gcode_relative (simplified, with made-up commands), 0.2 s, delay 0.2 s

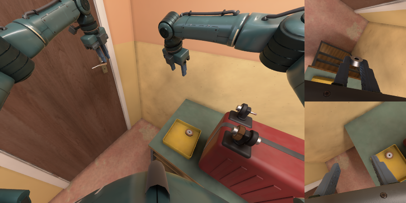R 609 -112 377, 33 -34 -88, -78 -62 -5, 62. L 658 266 418, 27 -8 -96, 91 -30 28, 21. Base. Head 2 41. Camera 115 5 591, 76 2 -65, 3 -100 0

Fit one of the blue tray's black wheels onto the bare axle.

T2 G91 G1 X0.0 Y0.0 Z0.0 A0.0 B0.0 C0.0 S0.2
M100 (base) -18.7 -28.8 -1.6
